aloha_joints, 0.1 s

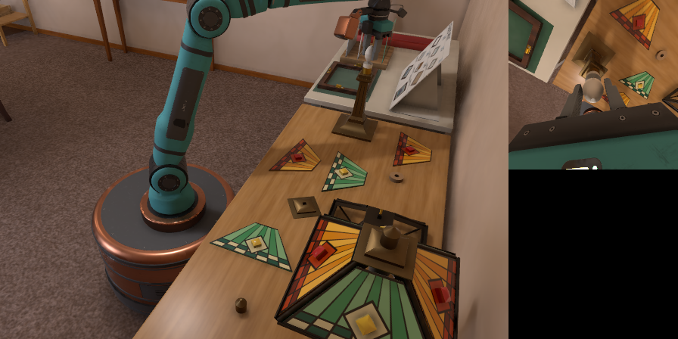R joints -55 13 75 0 91 167, 485 599 300, 0 0 -100, 92 -39 0, 40. Base. Camera 1061 -620 809, -53 58 -62, 74 68 1
[-0.955, 0.235, 1.308, -0.001, 1.591, 2.921, 0.36, 0.000, 0.000, 0.000]

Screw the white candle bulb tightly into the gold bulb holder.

[-0.956, 0.238, 1.300, -0.001, 1.598, 2.669, 0.38, 0.000, 0.000, 0.000]
